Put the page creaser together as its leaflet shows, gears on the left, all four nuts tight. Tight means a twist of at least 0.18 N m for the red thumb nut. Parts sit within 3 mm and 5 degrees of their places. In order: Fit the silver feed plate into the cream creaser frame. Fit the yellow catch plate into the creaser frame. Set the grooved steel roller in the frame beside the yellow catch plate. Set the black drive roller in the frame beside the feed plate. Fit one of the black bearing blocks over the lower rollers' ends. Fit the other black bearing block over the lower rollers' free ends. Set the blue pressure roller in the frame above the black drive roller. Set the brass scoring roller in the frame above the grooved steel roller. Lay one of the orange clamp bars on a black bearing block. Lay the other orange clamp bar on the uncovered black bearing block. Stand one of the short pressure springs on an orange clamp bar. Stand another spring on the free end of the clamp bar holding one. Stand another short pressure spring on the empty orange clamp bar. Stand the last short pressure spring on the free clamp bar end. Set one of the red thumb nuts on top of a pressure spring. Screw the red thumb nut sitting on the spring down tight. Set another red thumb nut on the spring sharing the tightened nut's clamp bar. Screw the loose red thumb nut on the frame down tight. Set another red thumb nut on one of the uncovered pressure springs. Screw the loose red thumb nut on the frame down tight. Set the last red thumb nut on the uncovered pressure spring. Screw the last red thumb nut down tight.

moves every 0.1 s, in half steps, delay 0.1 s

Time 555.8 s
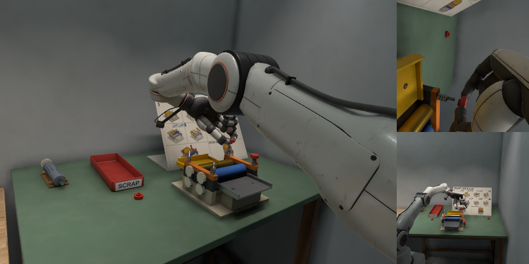C512 R536550451571556457553499585009t525545654i525585657m509564589r485561580l468559572e519502356

R506506499
R503504500
R501502498
R502502497
R502504497
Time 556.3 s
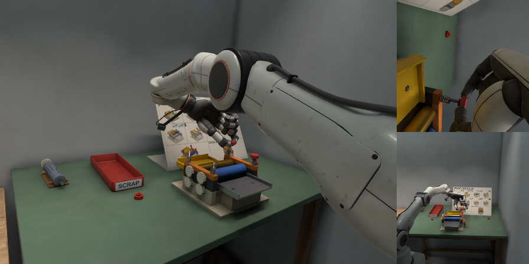C512 R537552452571556457553498585009t525545654i525585657m509564589r485561580l468559572e519501355

hold
R501498498
hold
hold
hold
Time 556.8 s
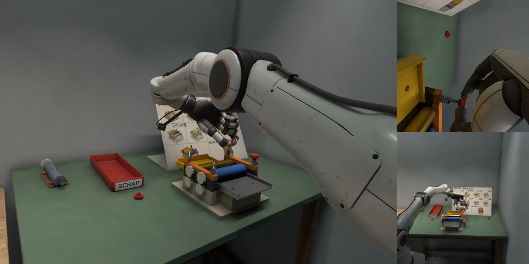C512 R537552452571556457553498585008t524545654i525585657m509564589r485561580l468559572e519501355

hold
hold
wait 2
R502500497
hold
hold
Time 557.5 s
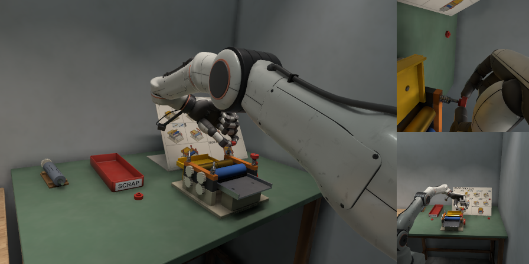C512 R537552452571556457553498585008t524545654i525585657m509564589r485561580l468559572e519501355

hold
R503500500
hold
R500500500
hold
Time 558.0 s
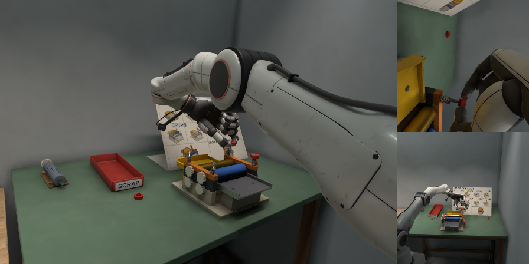C512 R537552452571556457553498585008t524545654i525585656m509564589r485561580l468559572e519501355

R500498497
hold
R500500497
hold
hold
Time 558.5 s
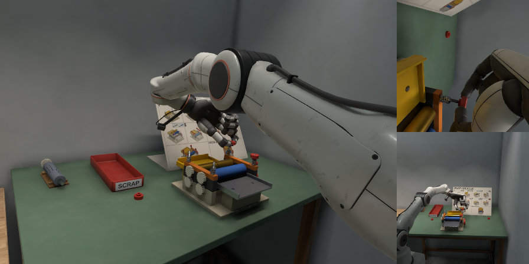C512 R537552452571556457553498585008t524545654i525585657m509564589r485561580l468559572e519501355

hold
R501500496
R502500494
hold
R502498497
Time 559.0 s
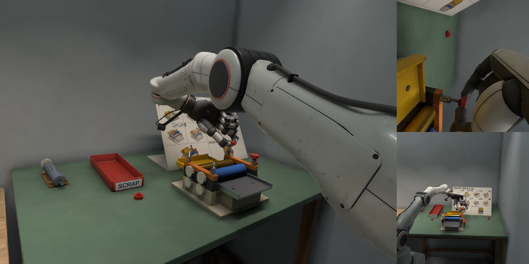C512 R537552451571556457553498585008t524545654i525585657m509564589r485561580l468559572e519501355

R502500497
R504500498
R504498498
hold
R503500500
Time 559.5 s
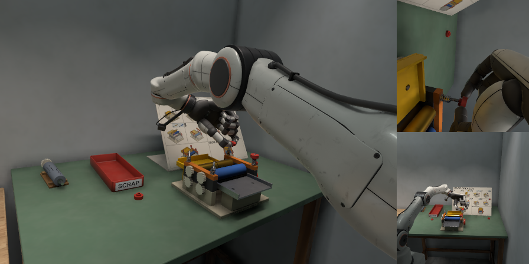C512 R537552451571556457553498585008t524545654i525585657m509564589r485561580l468559572e519500355

R502500501
hold
hold
hold
R503500500
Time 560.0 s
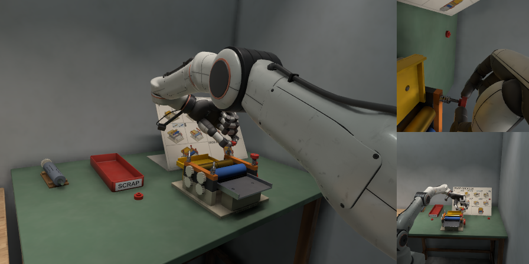C512 R537552451571556457553498585008t524545654i525585657m509564589r485561580l468559572e519501355

hold
R503500500
R502498501
R500500500
R500500497
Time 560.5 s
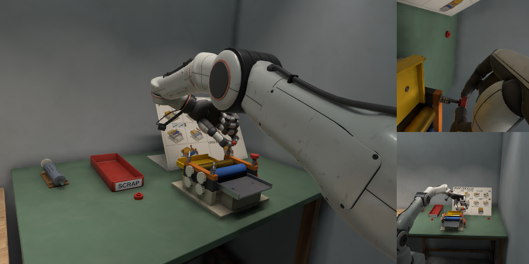C512 R537552452571556457553498585008t524545654i525585657m509564589r485561580l468559572e519501356

hold
R499500494
hold
R501500493
hold
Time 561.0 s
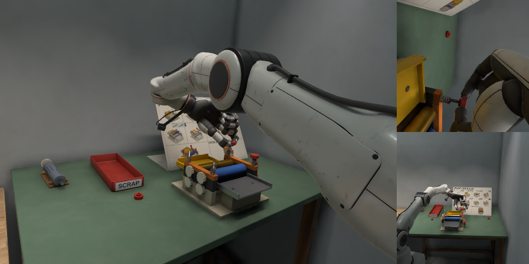C512 R537552452571556457553497585008t524545654i525585657m509564589r485561580l468559572e519501355

hold
hold
R501492498
R500488497
R501488498
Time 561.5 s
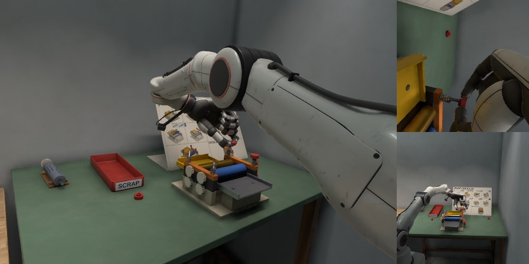C512 R537552451571556457553498585008t524545654i525585657m509564589r485561580l468559572e519500355

R501494498
hold
hold
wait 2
R504498498
hold
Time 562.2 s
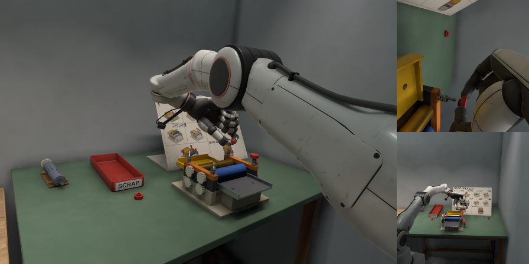C512 R537551451571556457553498585008t525545654i525585657m509564589r485561580l468559572e519500355

R504498498
hold
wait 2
R501500498
R501502498
R500504500501500498500
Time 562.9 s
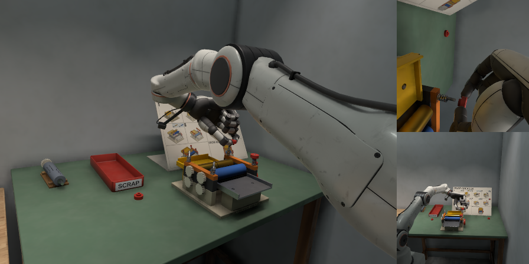C512 R537551451571556457553498585008t525545654i525585657m509564589r485561580l468559572e520500355

R500504500
R500504500
R503502500
hold
R502504497
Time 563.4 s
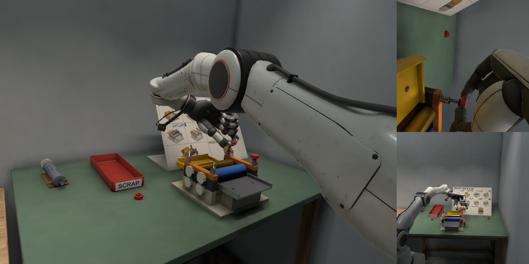C512 R537552452571556458553497585008t524545654i525585657m509564589r485561580l468559572e519501355

hold
R501498498
hold
hold
hold
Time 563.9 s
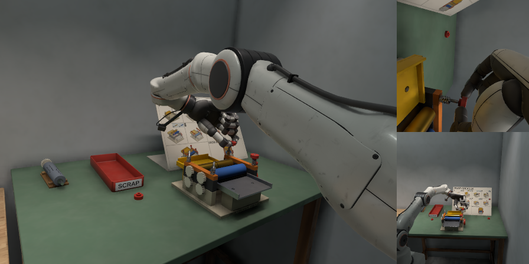C512 R537552452571556458553497585008t524545654i525585657m509564589r485561580l468559572e519501355

hold
hold
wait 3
R502500497
hold
hold
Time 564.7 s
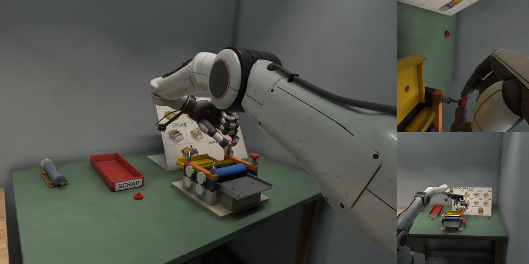C512 R537552452571556458553497585008t524545654i525585657m509564589r485561580l468559572e519501355

R503498500
R502500501
R500500500
hold
R500500497
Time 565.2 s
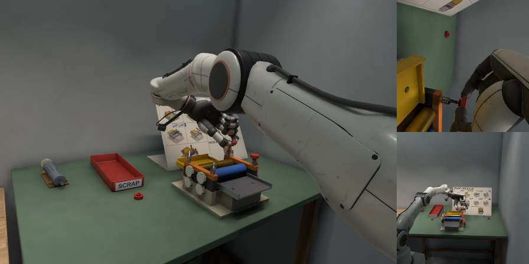C512 R537552452571556458553497585008t524545654i525585657m509564589r485561580l468559572e519501356

hold
hold
hold
R499500494
R501500493
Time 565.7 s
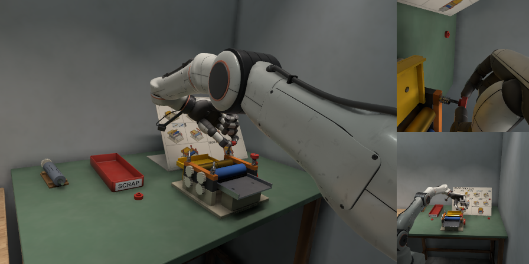C512 R537552452571556458553497585008t524545654i525585657m509564589r485561580l468559572e519501355

hold
hold
R502498497
hold
R504500498
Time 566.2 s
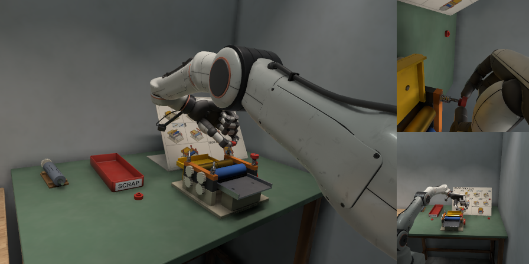C512 R537552451571556458553497585008t524545654i525585657m509564589r485561580l468559572e519500355

hold
R503500500
hold
R503500500
hold
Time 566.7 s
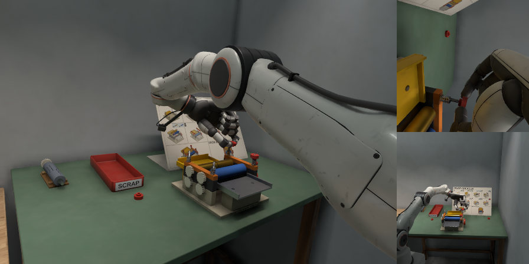C512 R537552451571556458553497585008t524545654i525585657m509564589r485561580l468559572e519500355

hold
R502498501
R503498502
R503500502
R500500500
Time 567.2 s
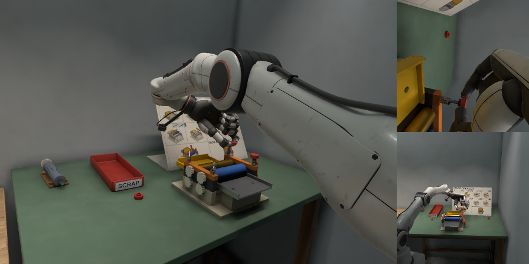C512 R538552452571556457553497585008t525545654i525585657m509564589r485561580l468559572e519501355

hold
R497498498
R498500496
hold
R499500494
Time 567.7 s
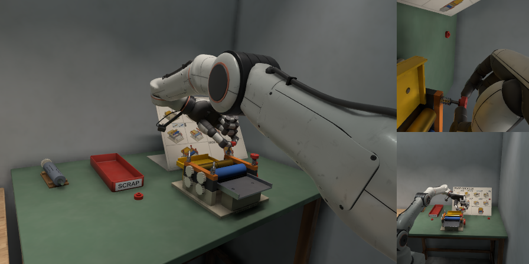C512 R537553452571556457553497585008t525545654i525585657m509564589r485561580l468559572e519502356

R499500494
R501500496
R501500496
hold
hold
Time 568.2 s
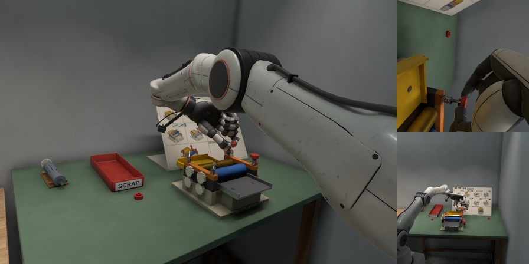C512 R537553451571556457553497585008t525545654i525585657m509564589r485561580l468559572e519501355

hold
R500502497
R500506497502500501500
R500508497
R501498498
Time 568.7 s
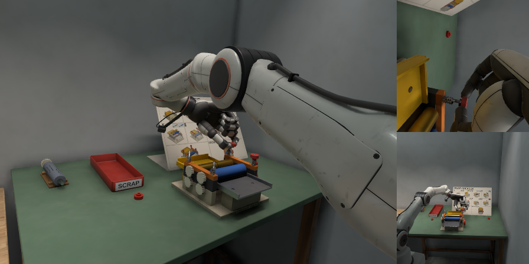C512 R537554451571557458553496585008t524545654i525585657m509564589r485561580l468559572e519501355

hold
hold
hold
hold
hold
R501494498
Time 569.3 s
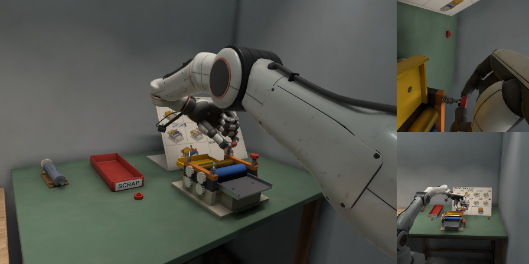C512 R537553451571557458553497585008t524545654i525585657m509564589r485561580l468559572e519500355

R501488498
R501486498
R500486497
hold
R501496498
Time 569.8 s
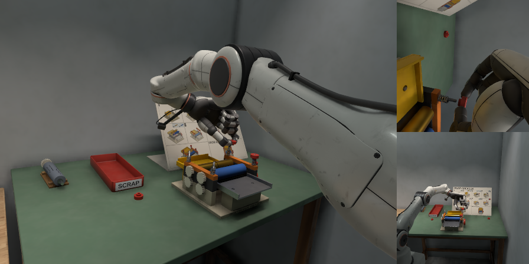C512 R537551451571556458553497585008t525545654i525585657m509564589r485561580l468559572e519500355

hold
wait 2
R500498497
R496500499500500497500
R494502501
R496502499500500497500
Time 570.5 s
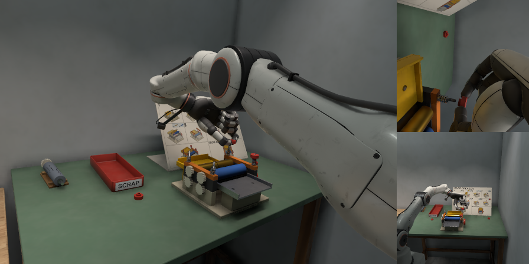C512 R537551452571556458553496585008t525545654i525585657m509564589r485561580l468559572e519501355

R496500499500500497500
R494502498500500497500
hold
R501500498
R502502497
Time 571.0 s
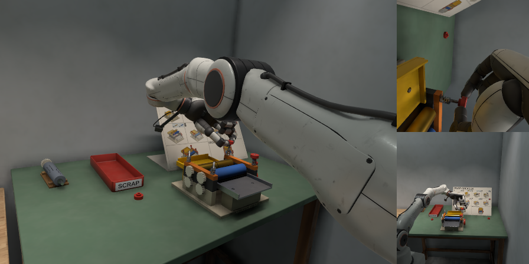C512 R535552452573554458553495585008t525545654i525585657m509564589r485561580l468559572e517504356

R502504497
R501502498
R501502498
R501502498
R502502497
